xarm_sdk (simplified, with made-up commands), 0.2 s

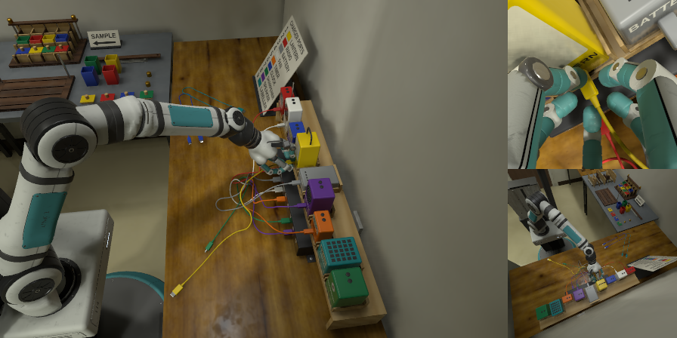R 701 305 106, 68 0 -74, -74 -1 -68, 28, tips 0 -21 146, 22 -7 147, 13 18 147, -13 18 146, -22 -7 148. Base. Camera 511 -348 906, 8 62 -78, 99 -12 1
arm.set_servo_cartesian([700.6, 305.0, 105.5, -137.4, -0.2, -89.5])
arm.set_gripper_position(148)
arm.move_thumb(0.0, -21.3, 146.2)
arm.move_index(21.8, -6.8, 147.3)
arm.move_middle(13.1, 18.0, 146.8)
arm.move_ring(-12.8, 17.5, 146.3)
arm.move_little(-21.9, -6.8, 147.6)
base.move(0.0, 0.0, 0.0)

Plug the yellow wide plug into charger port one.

arm.set_servo_cartesian([699.8, 304.9, 105.8, -137.3, -0.1, -89.5])
arm.set_gripper_position(160)
arm.move_thumb(0.0, -22.8, 146.9)
arm.move_index(22.6, -7.6, 145.4)
arm.move_middle(13.9, 18.8, 146.3)
arm.move_ring(-13.7, 18.9, 146.1)
arm.move_little(-21.9, -7.2, 146.1)
